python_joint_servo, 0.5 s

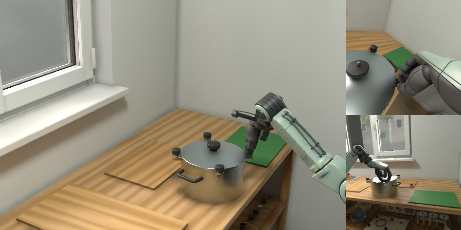R joints -13 -9 136 -37 -99 58, 470 -34 938, 20 0 -98, 53 -84 11, 21, tips 19 36 149, 31 76 151, 8 75 149, -14 51 68. Torso joints 665. Base. Camera -448 1210 1662, 67 -64 -37, -68 -73 2
arm.servo_j([-0.220, -0.153, 2.371, -0.651, -1.722, 1.004])
arm.gripper.move(0.021)
arm.move_thumb(0.019, 0.036, 0.149)
arm.move_index(0.031, 0.076, 0.151)
arm.move_middle(0.008, 0.075, 0.149)
arm.move_ring(-0.014, 0.051, 0.068)
torso.move(0.665)
base.move(0.000, 0.000, 0.000)

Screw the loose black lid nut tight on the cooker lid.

arm.servo_j([-0.316, -0.053, 2.265, -0.844, -1.936, 1.302])
arm.gripper.move(0.006)
arm.move_thumb(0.021, 0.047, 0.146)
arm.move_index(0.030, 0.069, 0.148)
arm.move_middle(0.008, 0.071, 0.148)
